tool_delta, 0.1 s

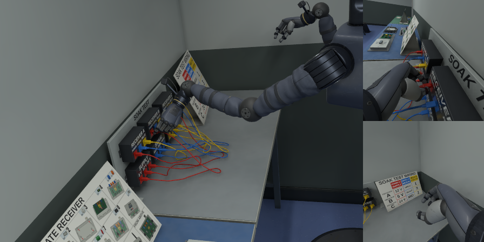R 381 569 1963, -65 75 -11, -39 -21 90, 13, tips 15 27 125, 15 67 125, 6 44 74, -10 40 66, -21 39 59. L -224 775 1572, -66 74 14, 18 -2 98, 1, tips 15 -35 124, 16 -58 126, 7 -45 62, -10 -43 56, -22 -42 51. Base. Camera 953, -6 43 90, 99 15 0

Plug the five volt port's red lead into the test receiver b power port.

R500500500500500500501t500500500i500500500m500500500r500500500l500500500 L500500500500500500503t500503500i500497500m500500501r500500500l501501500 B500500500
